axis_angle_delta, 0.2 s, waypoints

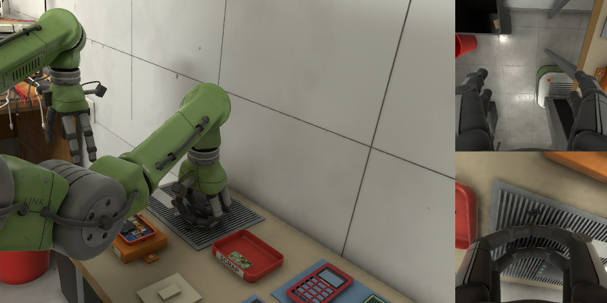R 558 -15 749, 10 4 -99, -34 94 0, 0, tips 18 -6 130, 18 6 130, -18 6 130, -18 -6 130. L 421 300 826, 0 0 -100, 0 -100 0, 126, tips 18 74 147, 18 -74 147, -18 -74 147, -18 74 147. Base. Camera 103 -520 1205, 65 65 -40, 73 -67 10

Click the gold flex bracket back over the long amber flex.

right position: 0.0 0.0 0.7; rotation: -0.05 0.13 -0.99 0.9; thumb: 0.0 0.7 -0.5; index: 0.0 -1.1 -0.7; middle: 0.0 -1.0 -0.7; ring: 0.0 1.1 -0.7
left position: 0.0 0.0 0.0; rotation: -0.44 0.89 -0.15 0.2
base: 0.0 -0.1 0.0
